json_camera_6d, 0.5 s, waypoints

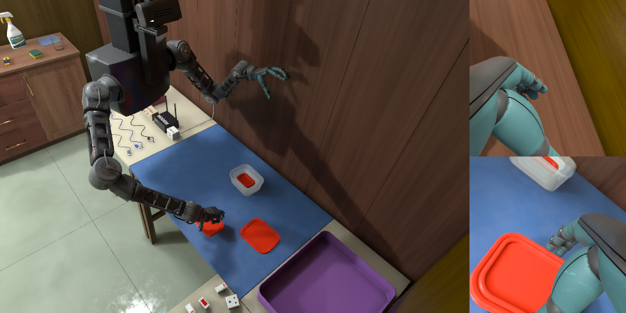R -112 304 1479, -4 71 70, 78 -42 47, 95, tips 15 -9 124, 24 101 125, 7 103 125, -10 41 62. L 180 -295 1382, 57 80 -21, -46 52 72, 96, tips 15 12 123, 21 -106 124, 4 -106 125, -13 -107 122. Base. Camera 1312, 6 -71 -70
{"right": {"position": [-0.112, 0.304, 1.479], "rotation": [-0.623, -0.570, 0.536, 0.781, -0.416, 0.465], "gripper": 0.095, "thumb": [0.015, -0.009, 0.124], "index": [0.024, 0.101, 0.125], "middle": [0.007, 0.103, 0.125], "ring": [-0.010, 0.041, 0.062]}, "left": {"position": [0.180, -0.295, 1.382], "rotation": [-0.680, 0.310, -0.664, -0.465, 0.519, 0.718], "gripper": 0.096, "thumb": [0.015, 0.012, 0.123], "index": [0.021, -0.106, 0.124], "middle": [0.004, -0.106, 0.125], "ring": [-0.013, -0.107, 0.122]}, "base": [0.000, 0.000, 0.000]}

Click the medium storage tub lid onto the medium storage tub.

{"right": {"position": [0.004, 0.153, 1.551], "rotation": [-0.630, -0.454, 0.630, 0.775, -0.423, 0.470], "gripper": 0.080, "thumb": [0.016, -0.002, 0.125], "index": [0.024, 0.096, 0.126], "middle": [0.007, 0.101, 0.125], "ring": [-0.010, 0.041, 0.062]}, "left": {"position": [0.180, -0.295, 1.382], "rotation": [-0.680, 0.311, -0.664, -0.464, 0.518, 0.718], "gripper": 0.096, "thumb": [0.015, 0.012, 0.123], "index": [0.021, -0.106, 0.124], "middle": [0.004, -0.106, 0.125], "ring": [-0.013, -0.107, 0.122]}, "base": [0.000, 0.000, 0.000]}
